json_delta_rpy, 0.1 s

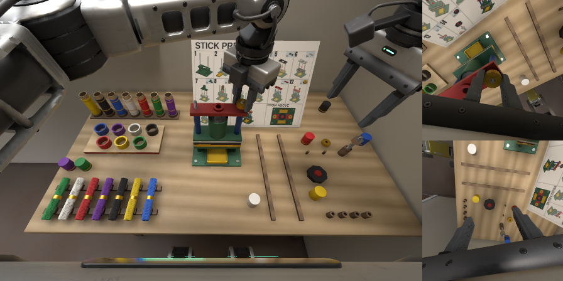R 350 -260 310, 0 0 -100, 94 34 0, 70. L 441 -79 233, 0 0 -100, -73 -68 0, 29. Base. Head 0 55. Camera 112 0 536, 57 0 -82, 0 -100 0

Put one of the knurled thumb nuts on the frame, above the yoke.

{"left": {"rotation": {"roll": 0.0, "pitch": 0.0, "yaw": 0.9}, "grip": 0.17}}
